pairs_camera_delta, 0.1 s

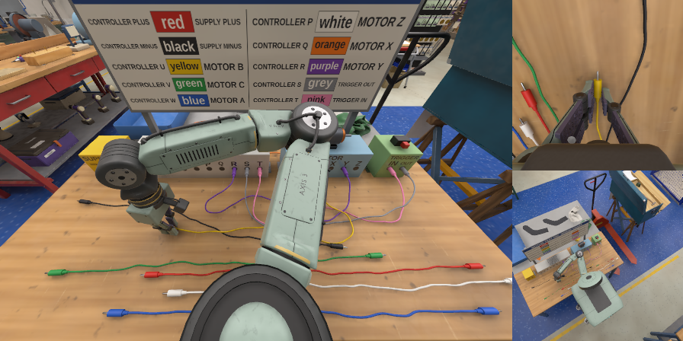R -242 158 482, -3 69 72, 15 -71 69, 12. Base. Head 0 46. Camera 476, 0 -69 -72

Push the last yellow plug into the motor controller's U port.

position x=+3 y=-7 z=-7 rotation rx=+0.0 ry=+0.7 rz=+0.7 grip=-12 | head pan=+0.2 tilt=-0.1
